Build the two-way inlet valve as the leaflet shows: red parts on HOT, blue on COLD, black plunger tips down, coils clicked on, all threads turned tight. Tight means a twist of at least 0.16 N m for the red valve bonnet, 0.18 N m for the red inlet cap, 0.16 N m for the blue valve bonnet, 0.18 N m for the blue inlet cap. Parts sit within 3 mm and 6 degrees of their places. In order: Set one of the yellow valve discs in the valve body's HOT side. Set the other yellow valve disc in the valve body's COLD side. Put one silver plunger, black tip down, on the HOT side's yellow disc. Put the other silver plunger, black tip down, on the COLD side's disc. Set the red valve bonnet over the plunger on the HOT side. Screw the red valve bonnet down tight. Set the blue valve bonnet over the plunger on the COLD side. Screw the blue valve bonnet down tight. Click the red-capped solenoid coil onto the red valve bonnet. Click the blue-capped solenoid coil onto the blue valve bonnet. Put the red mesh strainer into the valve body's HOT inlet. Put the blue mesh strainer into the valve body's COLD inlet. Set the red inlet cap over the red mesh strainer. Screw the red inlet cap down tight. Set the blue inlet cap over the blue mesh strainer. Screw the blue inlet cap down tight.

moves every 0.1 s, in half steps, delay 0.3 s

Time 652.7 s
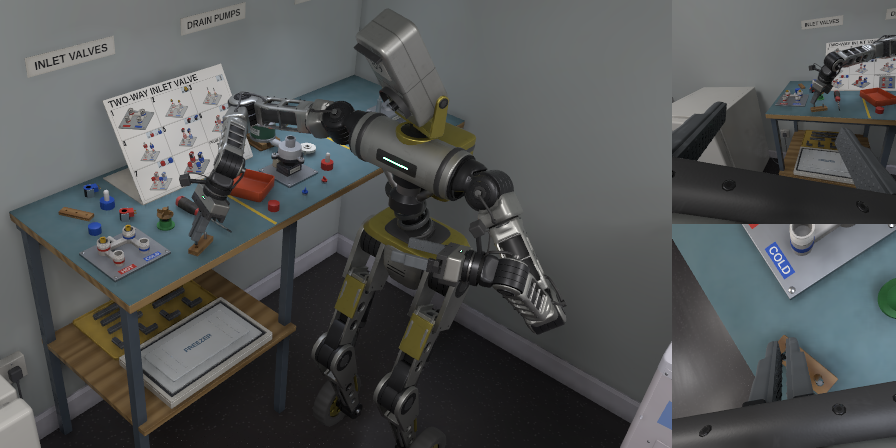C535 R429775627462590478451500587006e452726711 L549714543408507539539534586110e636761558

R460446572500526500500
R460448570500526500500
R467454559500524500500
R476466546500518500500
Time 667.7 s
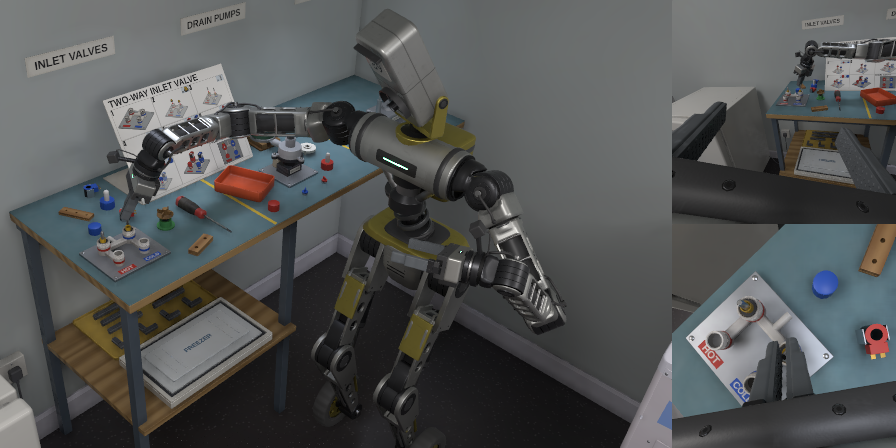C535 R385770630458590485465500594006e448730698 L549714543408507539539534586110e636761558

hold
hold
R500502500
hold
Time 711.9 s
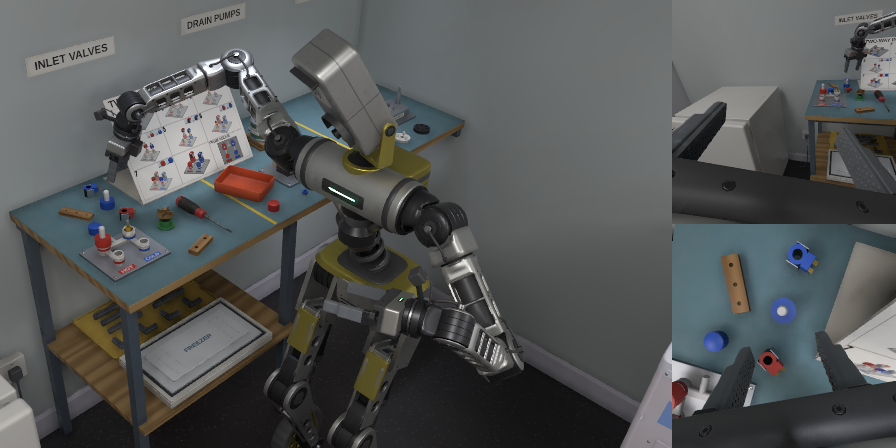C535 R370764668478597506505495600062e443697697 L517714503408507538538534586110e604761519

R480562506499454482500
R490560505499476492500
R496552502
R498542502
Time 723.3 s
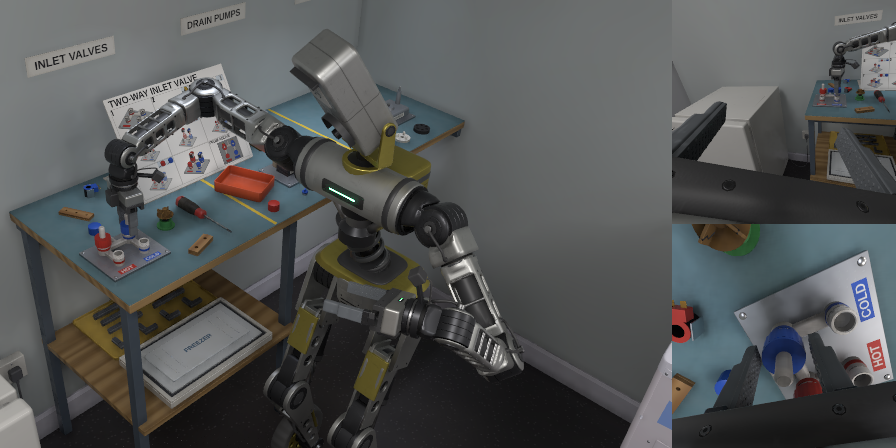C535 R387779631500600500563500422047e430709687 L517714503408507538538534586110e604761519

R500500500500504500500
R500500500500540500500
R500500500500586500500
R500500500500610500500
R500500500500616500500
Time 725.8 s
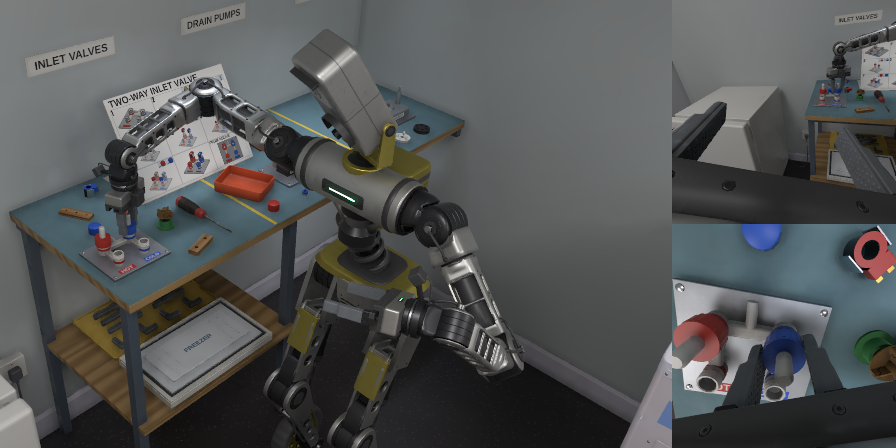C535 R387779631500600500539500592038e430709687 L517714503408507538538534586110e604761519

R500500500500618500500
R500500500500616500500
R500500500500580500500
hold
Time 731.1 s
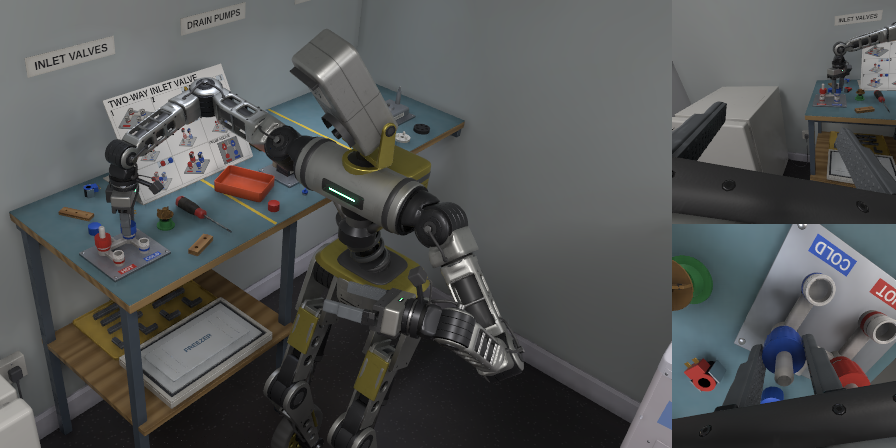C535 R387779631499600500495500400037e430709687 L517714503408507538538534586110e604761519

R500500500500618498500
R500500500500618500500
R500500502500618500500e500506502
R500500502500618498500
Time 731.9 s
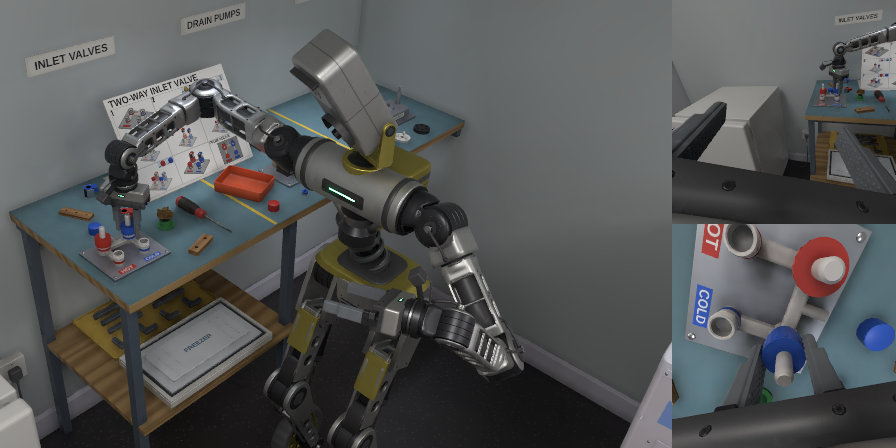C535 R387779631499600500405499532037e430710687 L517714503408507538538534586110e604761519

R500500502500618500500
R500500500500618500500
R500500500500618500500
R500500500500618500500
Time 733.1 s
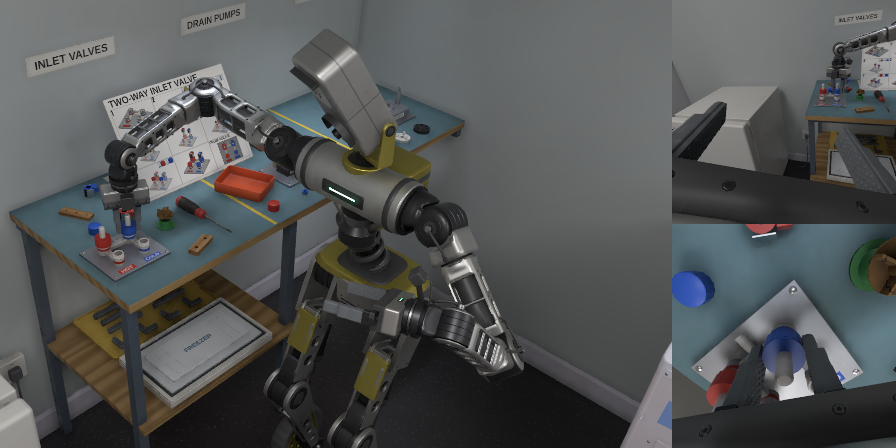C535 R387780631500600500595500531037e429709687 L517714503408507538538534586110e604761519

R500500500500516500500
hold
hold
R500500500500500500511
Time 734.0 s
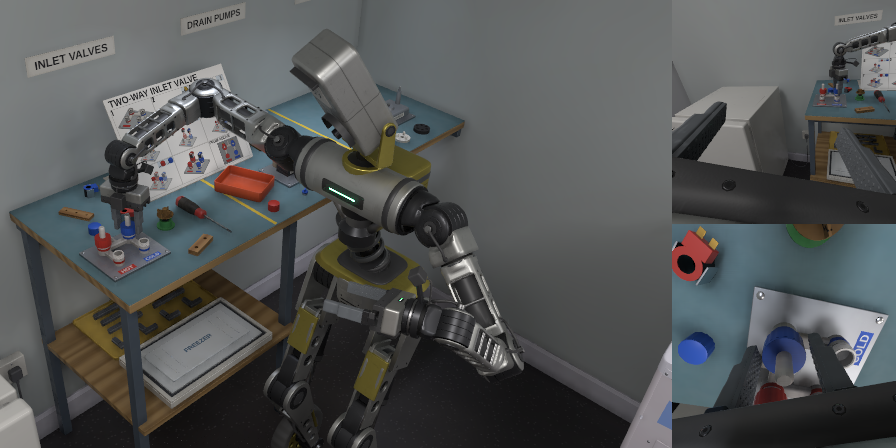C535 R387780631500600500597500474048e430710687 L517714503408507538538534586110e604761519

R500500500500400500500
R500500500500384500500
R500500500500382500500
R500500500500382500500
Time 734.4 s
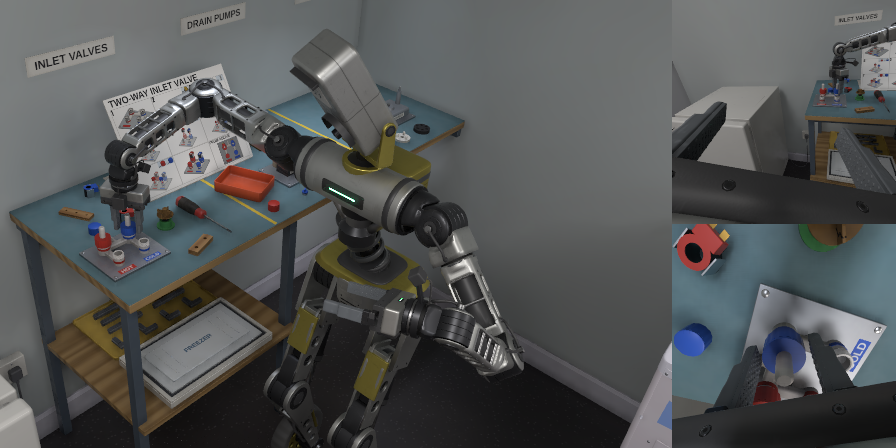C535 R387780631500600500600500494048e430710687 L517714503408507538538534586110e604761519

R500500500500382500500
R500500500500382500500
R500500500498382500500
R500500500498382500500
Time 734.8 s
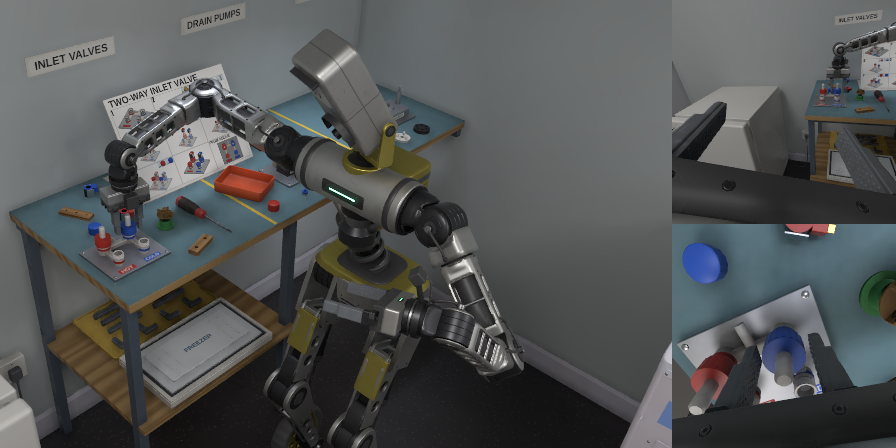C535 R387780631500600500561500579048e429709687 L517714503408507538538534586110e604761519

R500500500500382500500
R500500500500382500500
R500500500500384500500
R500500500500384500500
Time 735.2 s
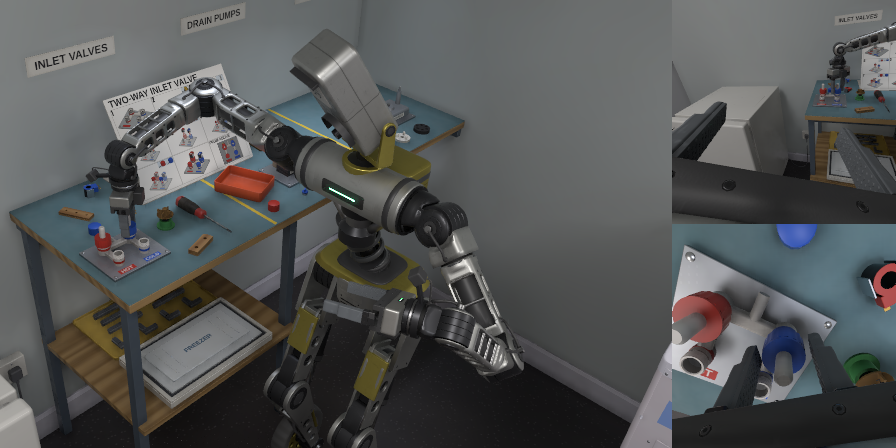C535 R387780631500600500479500598048e429709687 L517714503408507538538534586110e604761519

R500500500500382500500
R500500500498382500500e502504504
R500500500498382500500
R500498500500382500500
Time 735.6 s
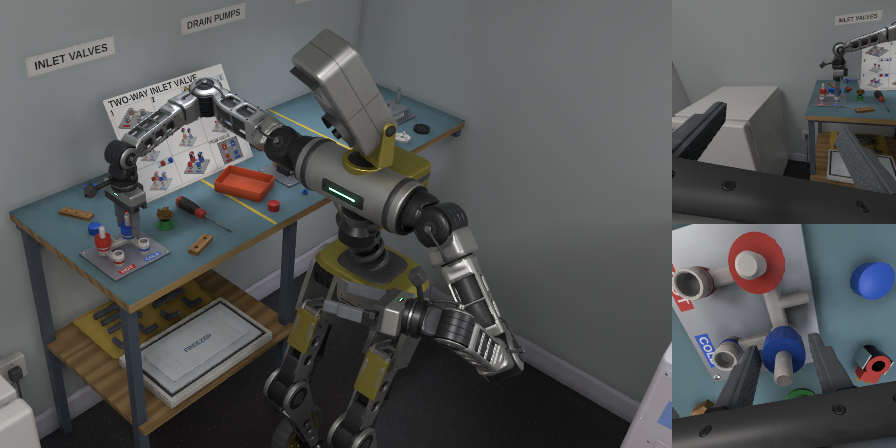C535 R387780631500600500417500556048e429709687 L517714503408507538538534586110e604761519

R500500500500382500500
R500500500500382500500
R500500500500382500500
R500500500500382500500
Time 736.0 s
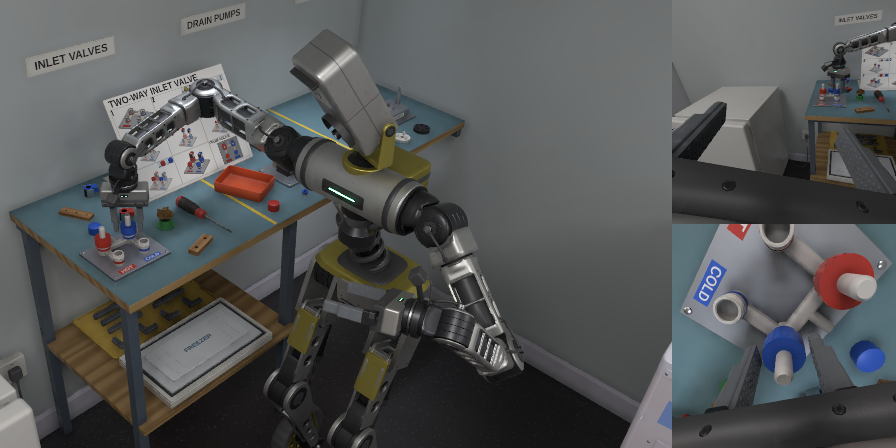C535 R387780631500600500407500462048e430710687 L517714503408507538538534586110e604761519

R500500500498400500500
R500500500498444500500
hold
hold
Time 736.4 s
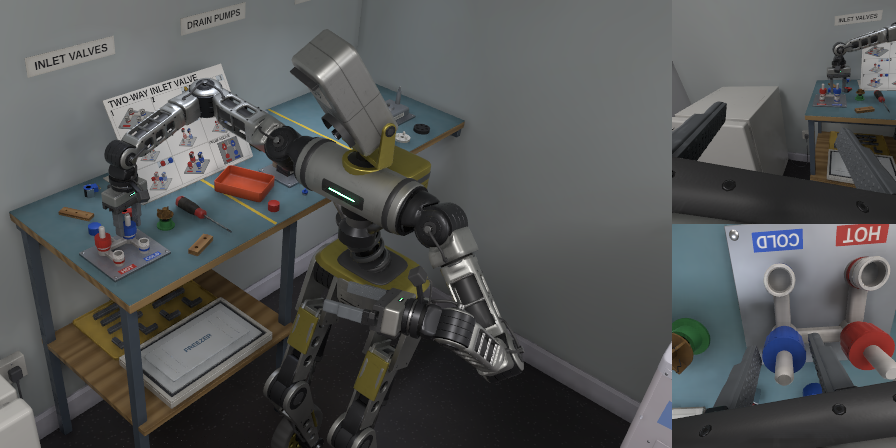C535 R387780631500600500468500405048e430709687 L517714503408507538538534586110e604761519

R500500500502502500480
hold
R500500500500500500500
hold
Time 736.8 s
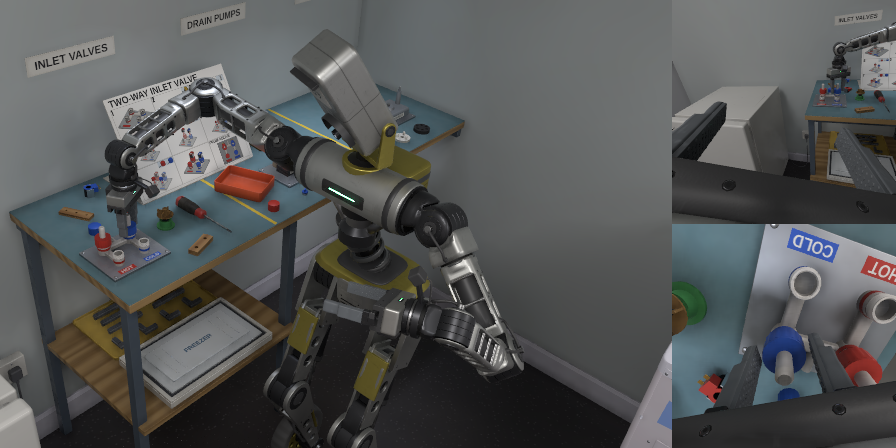C535 R387780631500600499483499401048e430709687 L517714503408507538538534586110e604761519

R500500500500504500500
R500500500500540500500
R500500500500584500500
R500500500500610500500
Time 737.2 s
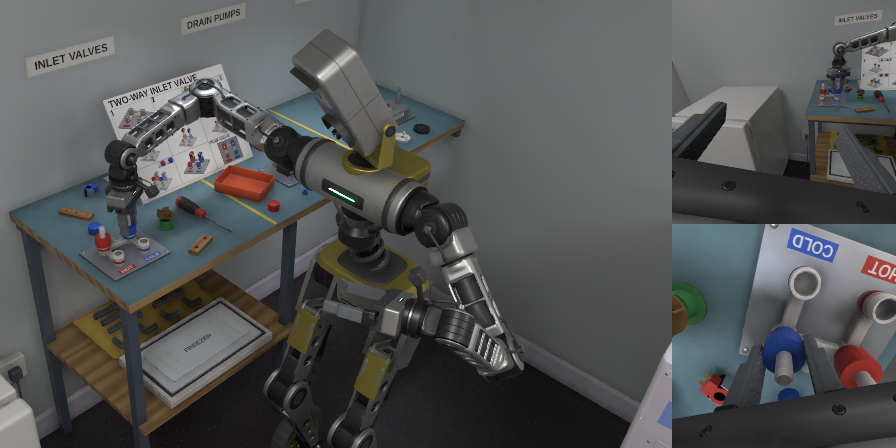C535 R387780631500600500482500402038e430709687 L517714503408507538538534586110e604761519

R500500500500616500500
R500500500500618500500
R500500502500618500500
R500500502500618500500e500506502
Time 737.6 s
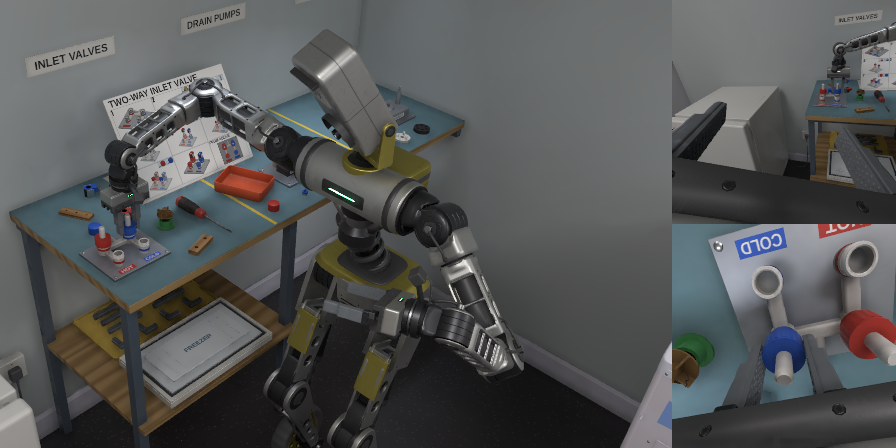C535 R387780631500600500421500438038e430709687 L517714503408507538538534586110e604761519

R500500502500618500500
R500500500500618500500
R500500500500618498500
R500500500500618498500
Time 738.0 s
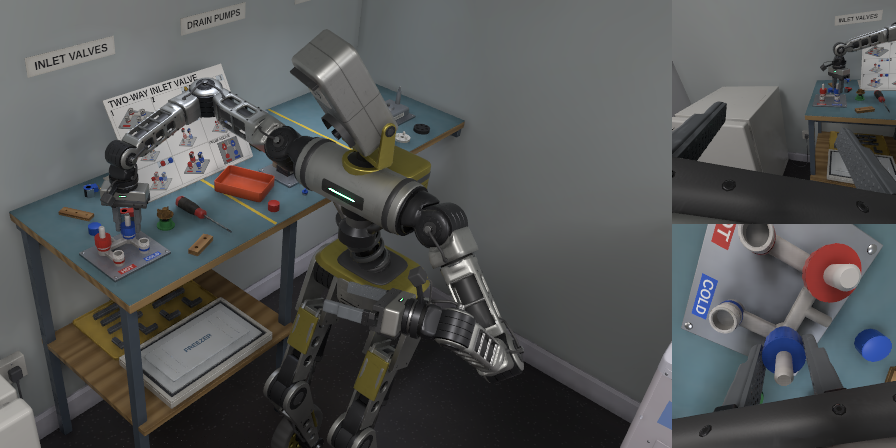C535 R387780631500600500400500510038e430709687 L517714503408507538538534586110e604761519

R500500502500618498500
R500500502500618498500
R500500500500616498500
R500500500500618498500
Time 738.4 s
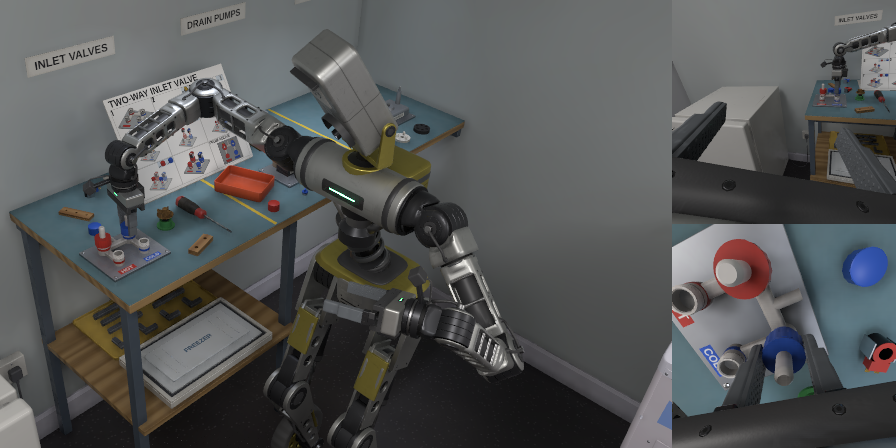C535 R387780631499600500453500588038e430709687 L517714503408507538538534586110e604761519

R500500500500620500500
R500500500500620500500
R500500500500620500500
R500500500500622500500
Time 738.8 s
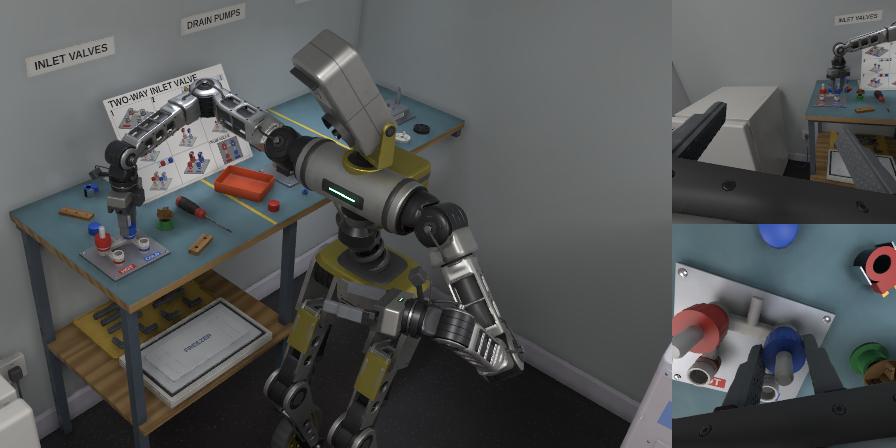C535 R387780631500600500525500597039e429709687 L517714503408507538538534586110e604761519

R500500500500622500500
R500500500500604500500
R500500500500580500500
R500500500500556500500
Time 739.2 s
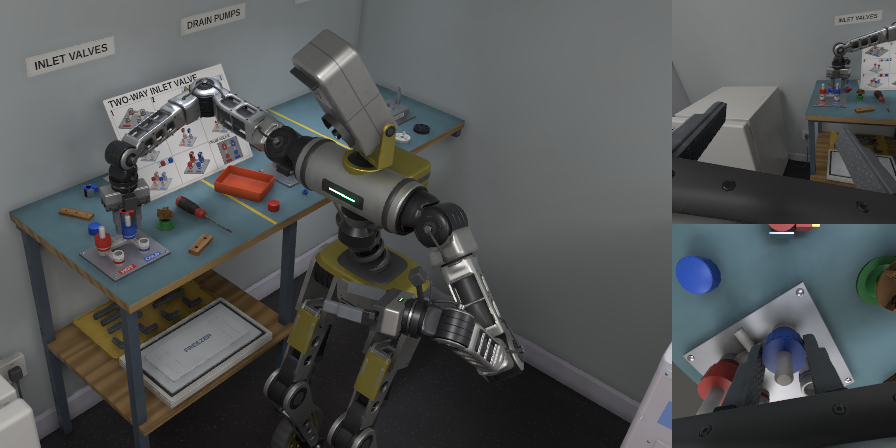C535 R387780631500600500594500534039e429709687 L517714503408507538538534586110e604761519

R500500502500540500500
R500500502500524500500
hold
hold
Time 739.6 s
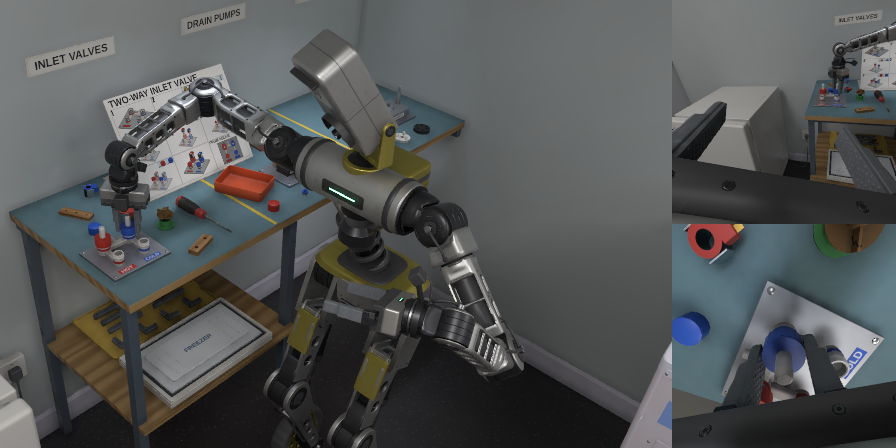C535 R387780631500600500600500495038e429709687 L517714503408507538538534586110e604761519

R500500500500502500510
hold
hold
hold
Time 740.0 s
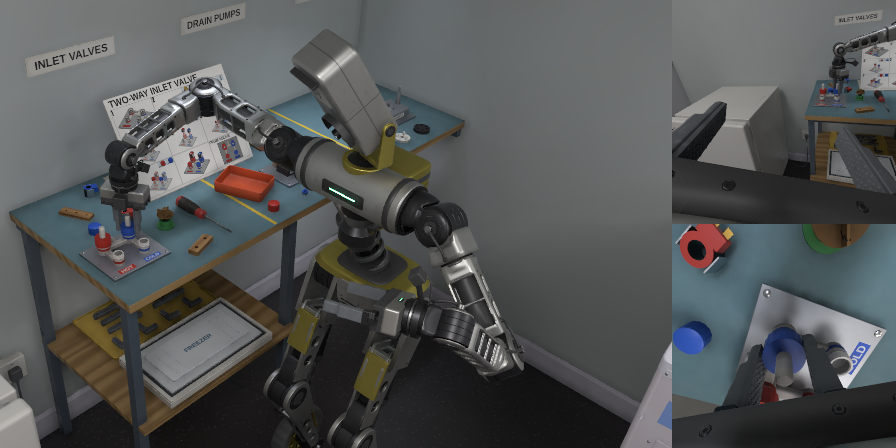C535 R387780631500600500599500488037e430709687 L517714503408507538538534586110e604761519

R500498500
R500472502500496500500e504500506
R500438506500490504504e513490513
R498426526503466514500e530472528
R498436548510438523500e549450538
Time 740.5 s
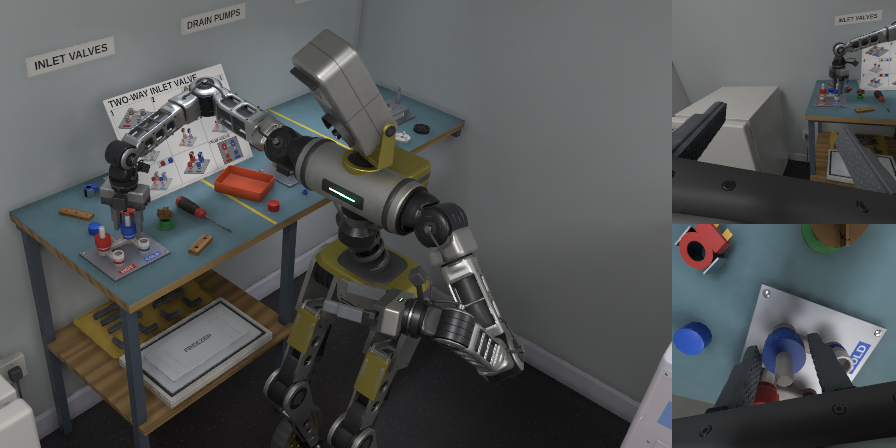C535 R387780631500600500599500488047e430709687 L517714503408507538538534586110e604761519

R497448562514424529500e561440539
R497454564521420530500e569442538
R495458565524420528500e573450536
R497460562528422526500e573458530
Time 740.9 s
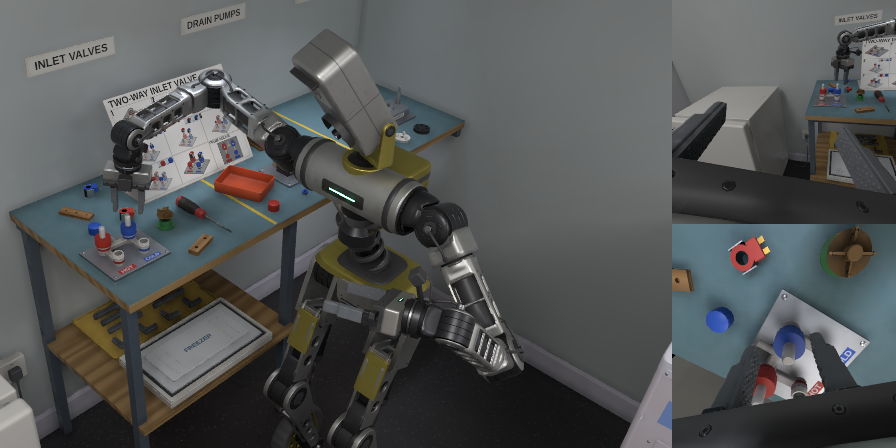C535 R387765638487599503597512520051e439699695 L517714503408507538538534586110e604761519

R496466552528436522500
R497474538524452518500
R500486522515472511500
hold
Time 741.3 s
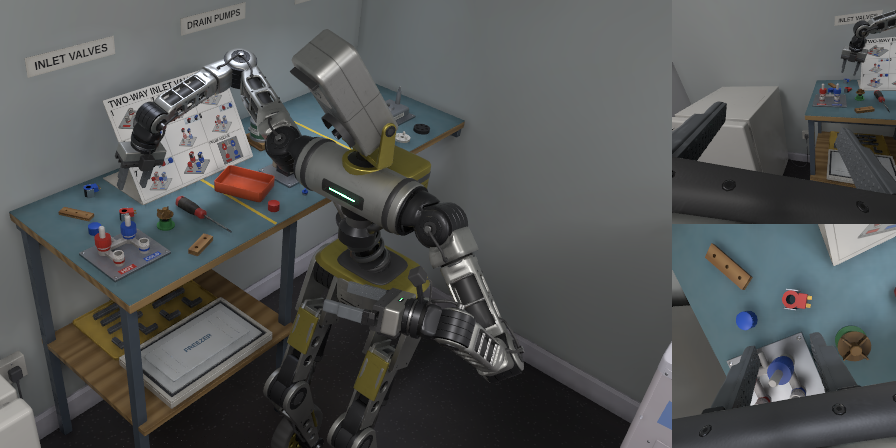C535 R386756652464593506566521572051e454690701 L517714503408507538538534586110e604761519

hold
R498500500
R498500500500498498500
R494514500505484490500
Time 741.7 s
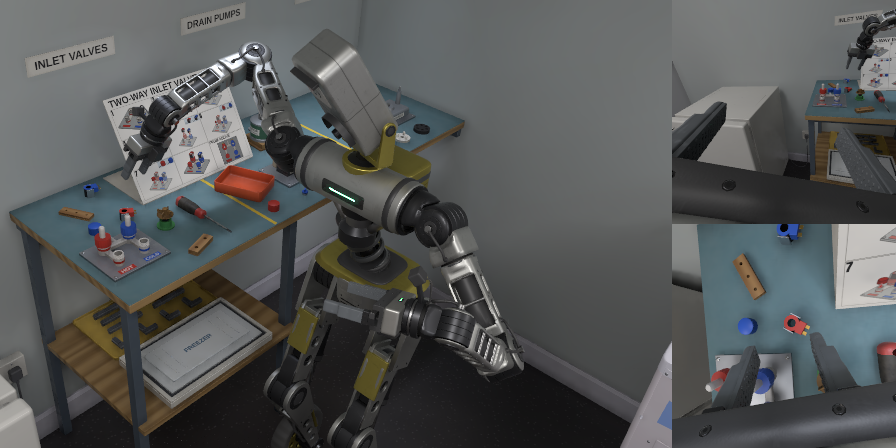C535 R386753656456590507551518584051e458688703 L517714503408507538538534586110e604761519

R488534501512466479500
R482550501514450471500
R480554502513440465500
R478554504511434465500
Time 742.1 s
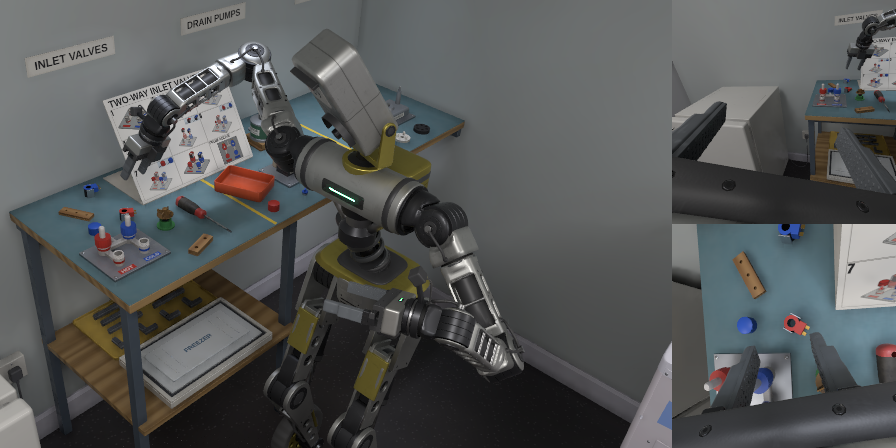C535 R385754656459591507548515587051e457689702 L517714503408507538538534586110e604761519

R478556504507434465500
R482560501504438470500
R484564501500446474500
R488562501499462482500
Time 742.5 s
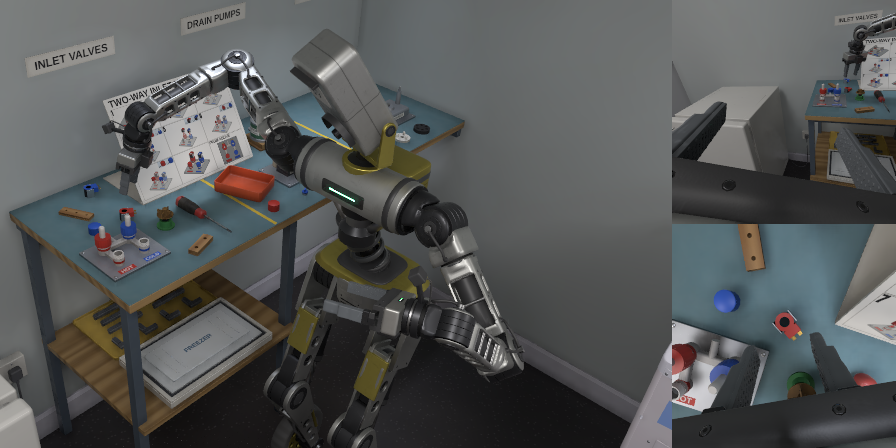C535 R381765656480598503509499600051e447694698 L517714503408507538538534586110e604761519

R494558502499480492500
R498550500500492498500
R500542500
R498526500
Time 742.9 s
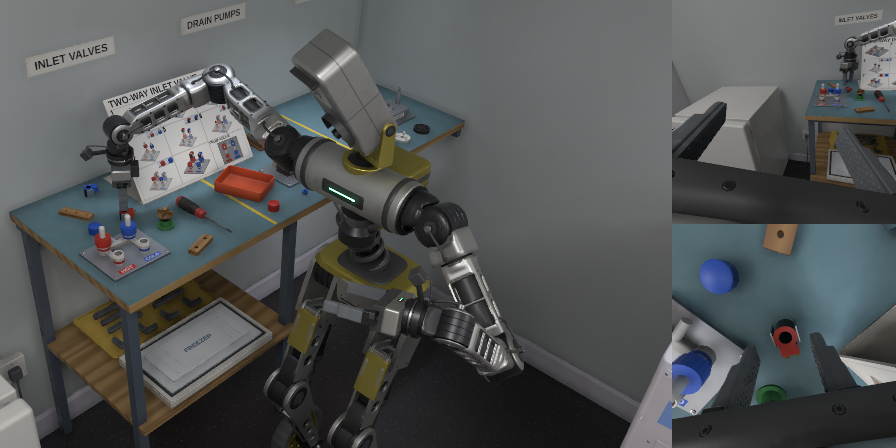C535 R377780657500600500470500595051e436703692 L517714503408507538538534586110e604761519

R500510500
R500500500
hold
hold
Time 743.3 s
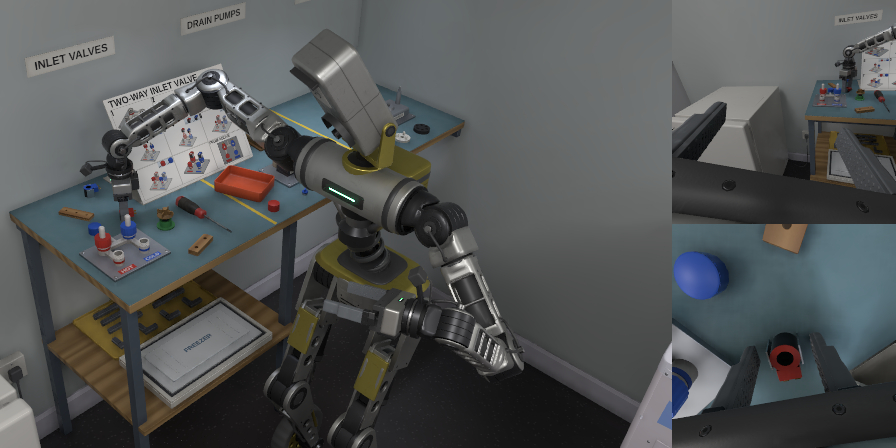C535 R377788657500600500468500595051e434705691 L517714503408507538538534586110e604761519

hold
R502498502500500500463
hold
hold
hold
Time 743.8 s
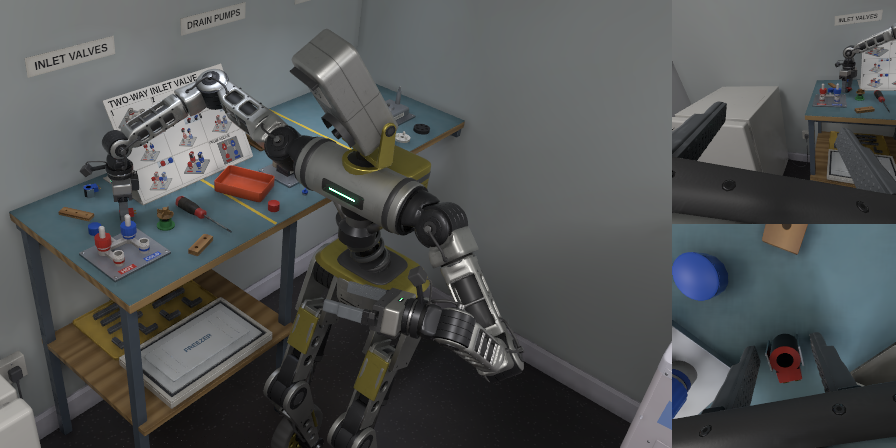C535 R377788657500600500468500595049e434705691 L517714503408507538538534586110e604761519

R500498500
R500470498500496500500
R499436492500486500500e513496511
R498430472500456500500
R496446448500422500500
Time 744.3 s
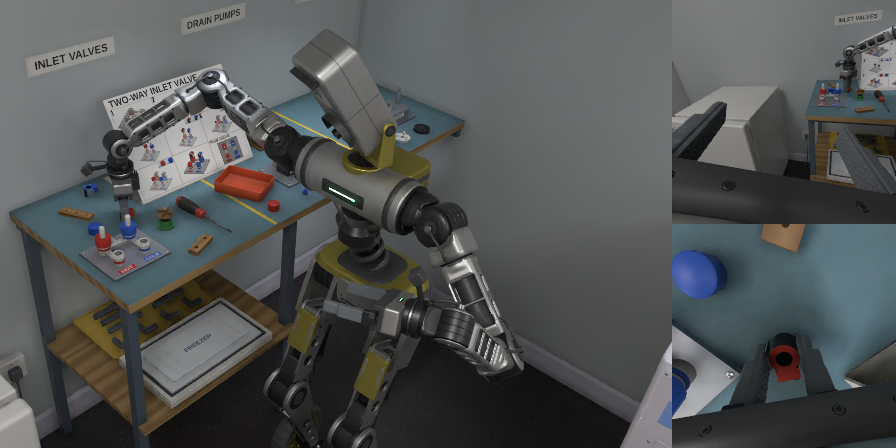C535 R378787657500600500468500595029e435704692 L517714503408507538538534586110e604761519

R495464434500402500500
R496470430500398500500
R496472430500396500500
R494474430500396500500
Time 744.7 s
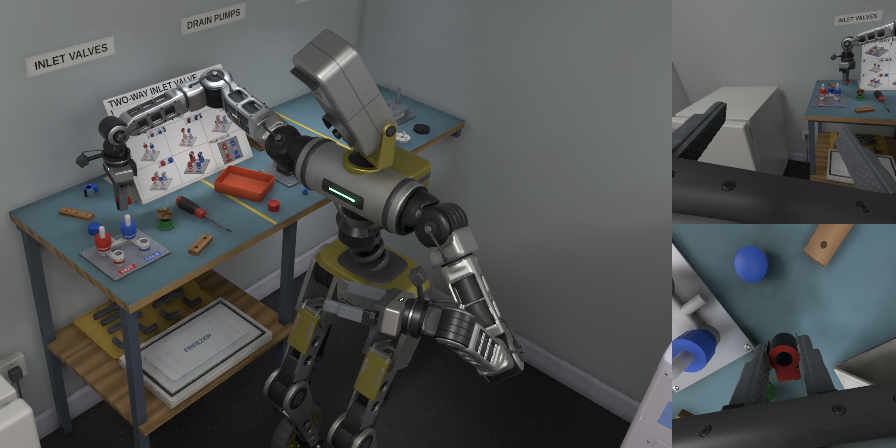C535 R377774649500600500432500574029e433707691 L517714503408507538538534586110e604761519

R494474432500396500500
R494474432500396500500
R494474432498398500500
R495476434500402500500
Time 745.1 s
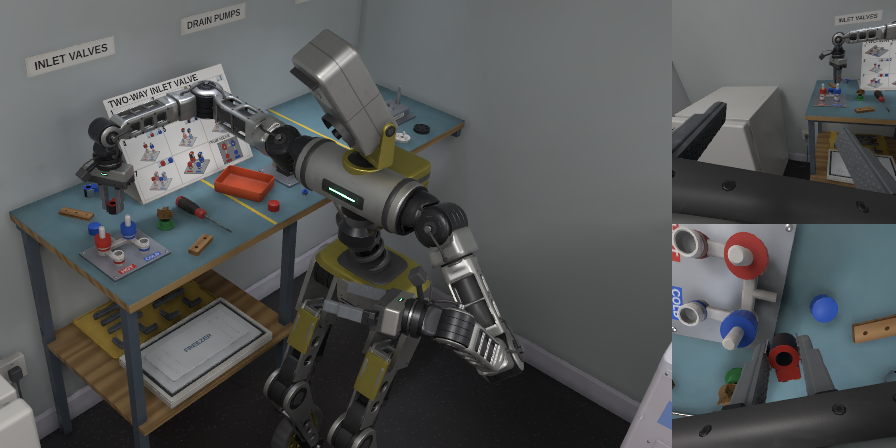C535 R376769636500600500401500515029e428712686 L517714503408507538538534586110e604761519

R496486446500420500500
R499502462500444500500
R499506482500470500500
R500504494
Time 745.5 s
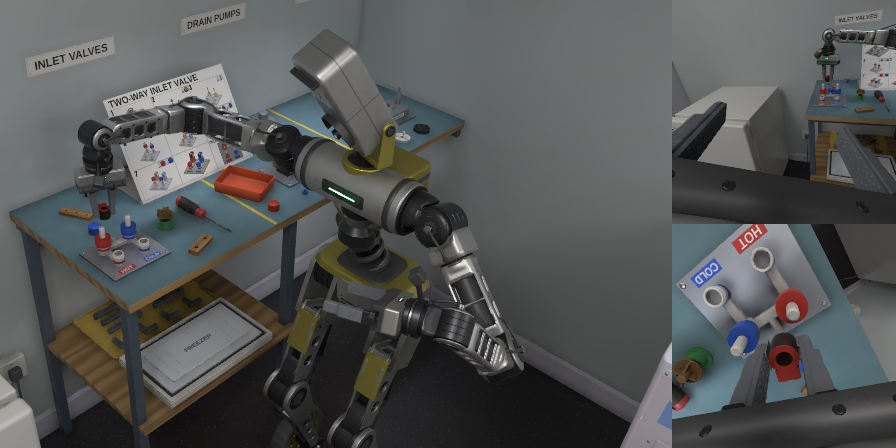C535 R375763620500600500422500437029e420721674 L517714503408507538538534586110e604761519

hold
hold
R500504500
R500510498500498500500
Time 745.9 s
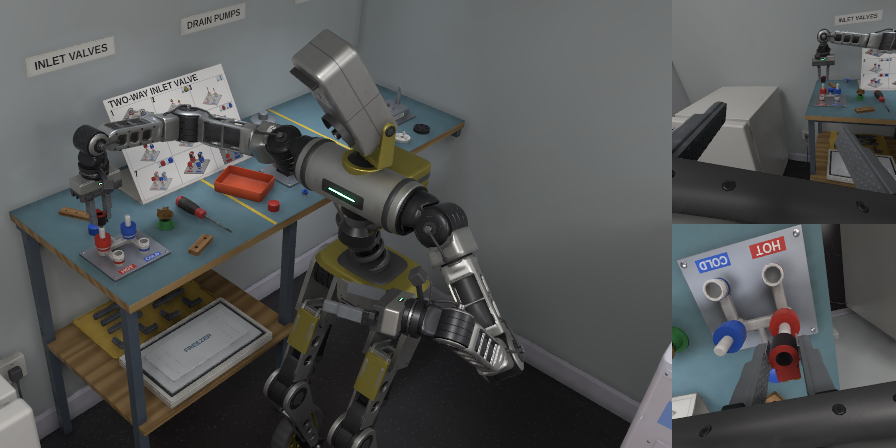C535 R375764617500600500436500424029e419722672 L517714503408507538538534586110e604761519

R500520498
R500528498
R500534500
R500536500
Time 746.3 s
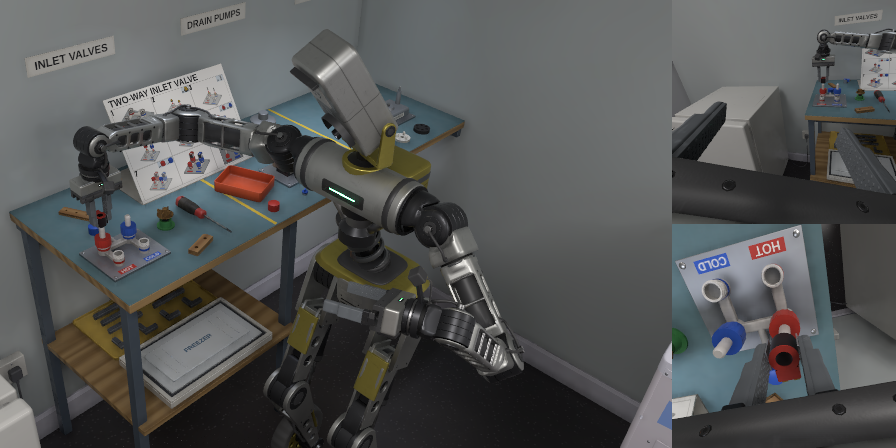C535 R375765616500600500436500423029e419723672 L517714503408507538538534586110e604761519

R500530500
R500522500
R500516500
R500522500
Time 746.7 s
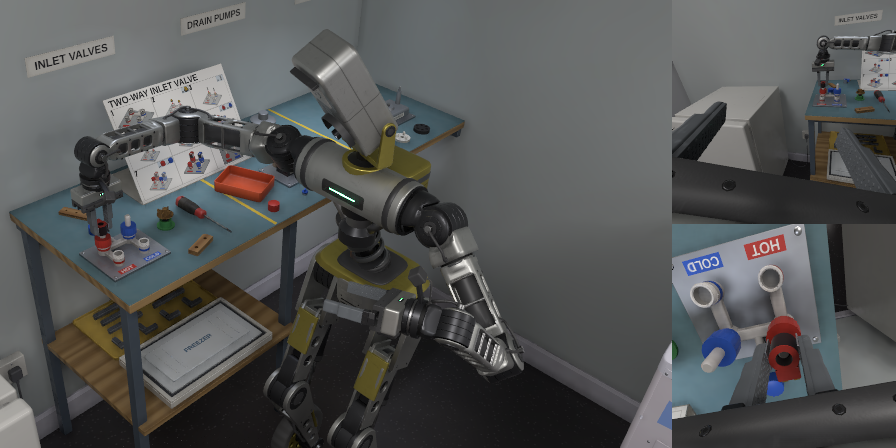C535 R375772616500600500436500423029e420723672 L517714503408507538538534586110e604761519

R500528500500500498500
R500534502
R500536502
hold
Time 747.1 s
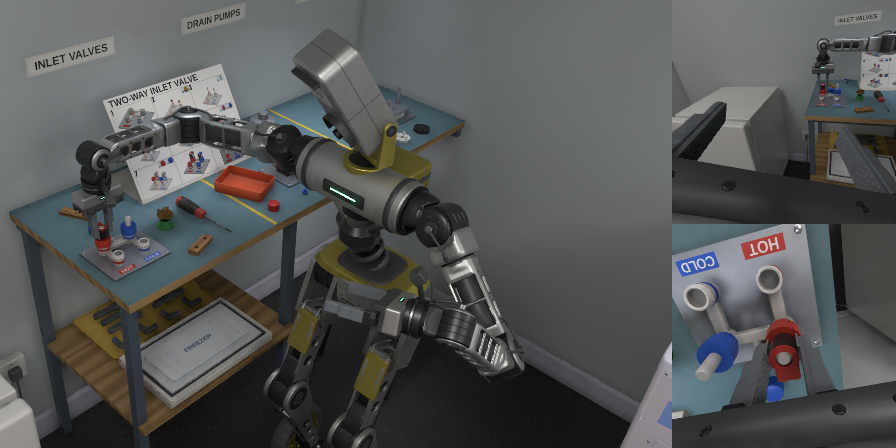C535 R375773616499600500436499423029e420724672 L518714503408507538538534586110e604761519

hold
hold
R500526500
R500520500
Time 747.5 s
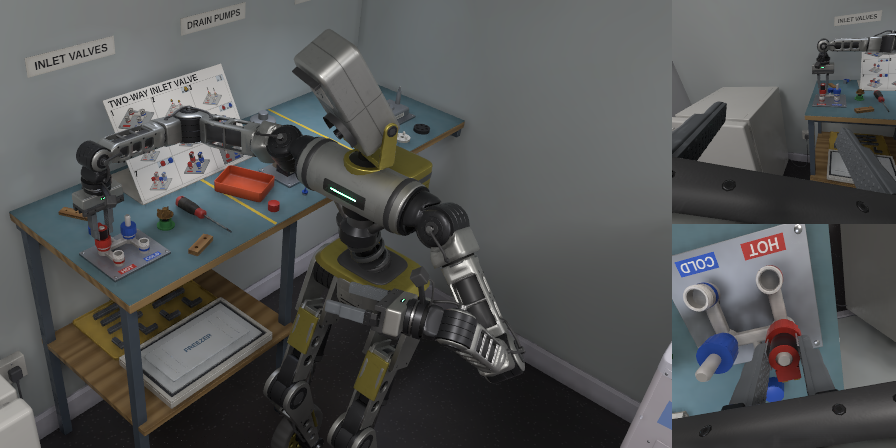C535 R375774616499600500436499423029e420724672 L518714503408507538538534586110e604761519

R500514500
R500506502
R500500502
R500494502
hold
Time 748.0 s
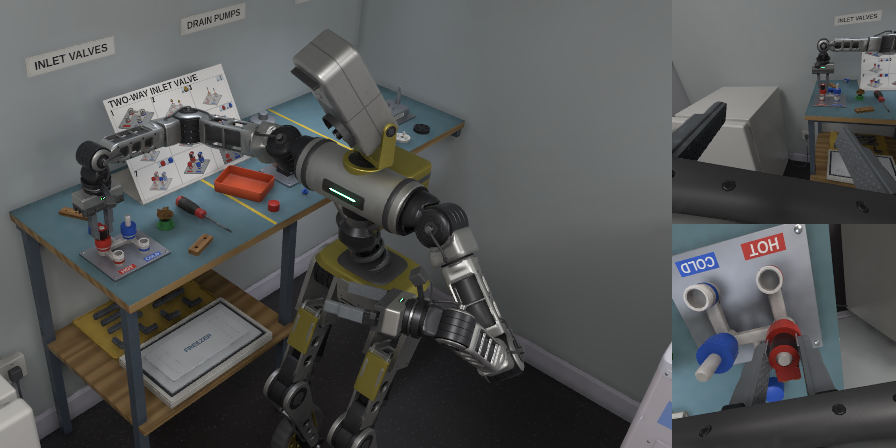C535 R375774616499600500436499423029e420724673 L517714503408507538538534586110e604761519

hold
hold
R500498500500500500500
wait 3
R500500500
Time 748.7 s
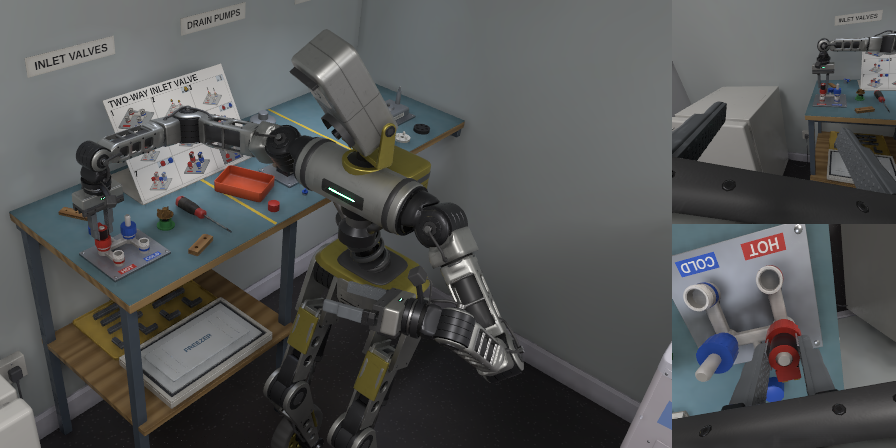C535 R375774616499600500436499423029e420723673 L517714503408507538538534586110e604761519

hold
hold
hold
R500500500500500500514
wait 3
R500492500
R500460504500506498500
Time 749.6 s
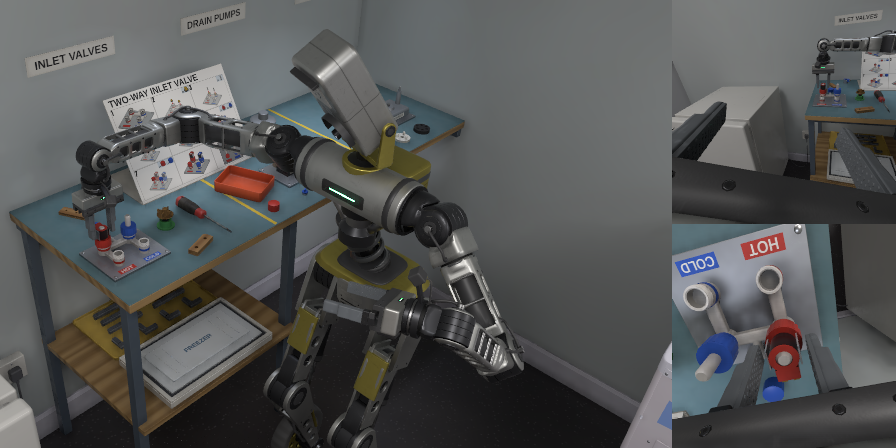C535 R375774616499600500436499423043e420723673 L517714503408507538538534586110e604761519

R497432510502518500519
R492440527506550503500
R488466543509580507500
R484484551507594511500
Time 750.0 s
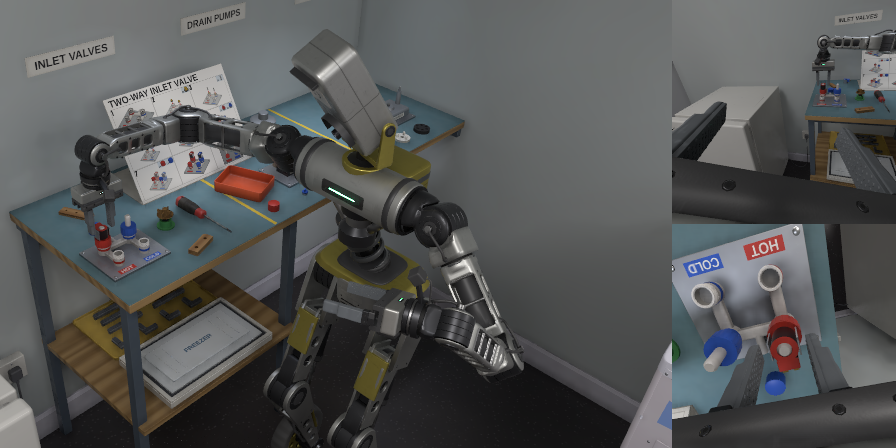C535 R375768617500600500433500425043e420723673 L517714503408507538538534586110e604761519

R484490551507594513500
R486492551505594514500
R486494549503596516500
R486492551503596518500
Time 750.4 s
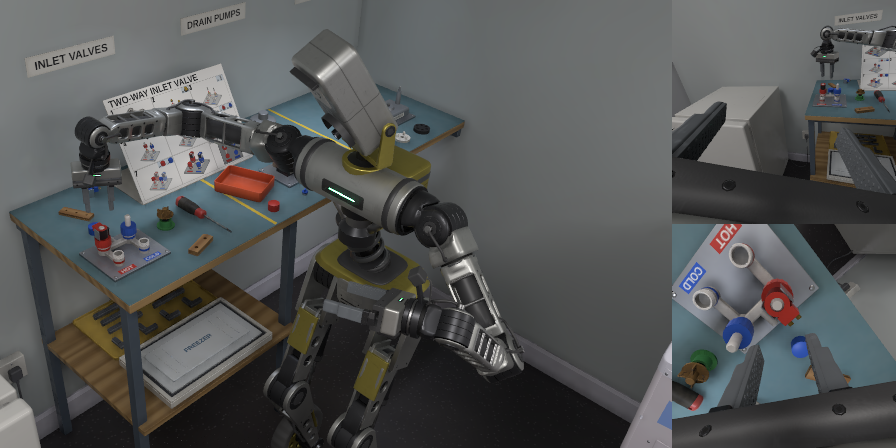C535 R372761626495600506403497474058e421720675 L517714503408507538538534586110e604761519

R486492551502594520500
R486492549500594522500
R484492549500594524500
R484492551498594526500
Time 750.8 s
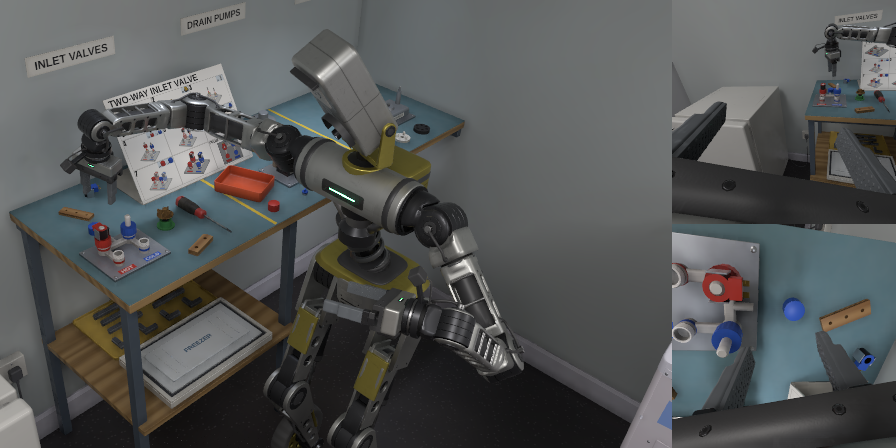C535 R369759637490599514411485542062e423717679 L517714503408507538538534586110e604761519

R486494551496592526500
R486492551496592528500
R486492549495592531500
R486492549493590533500
